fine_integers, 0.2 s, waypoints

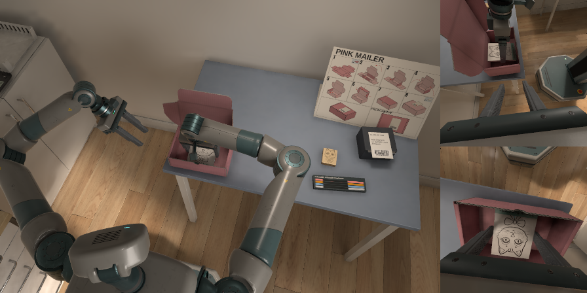R 606 2 36, 20 0 -98, -2 100 0, 109. L 559 220 140, 2 -57 -82, -100 -3 0, 50. Base. Camera -22 -260 1207, 49 15 -86, 24 -97 -3
60561,229,3589,-329,29393,30,10916,55907,21966,13986,19077,-18553,5914,5007,0,0,0

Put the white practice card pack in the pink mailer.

60866,243,2463,-340,30643,-26,9034,55920,21974,13975,19080,-18555,5905,5007,-9,0,1
